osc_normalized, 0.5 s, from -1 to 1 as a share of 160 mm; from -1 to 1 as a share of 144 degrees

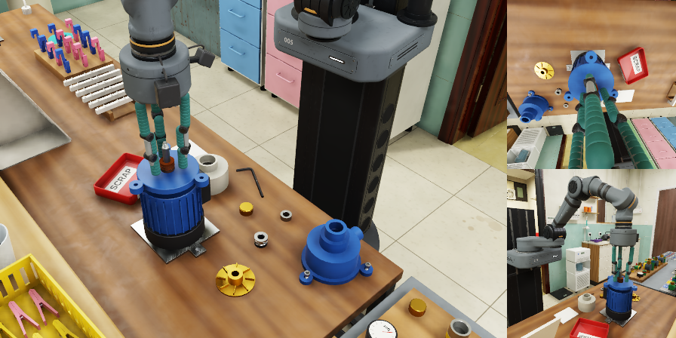R 615 76 171, 0 0 -100, 56 -83 0, 38. Base. Camera 1048 639 732, -58 -50 -64, -66 75 1

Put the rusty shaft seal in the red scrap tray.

[0.000, 0.000, 0.000, -0.002, -0.001, 0.001, 0.72, 0.000, 0.000, 0.000]
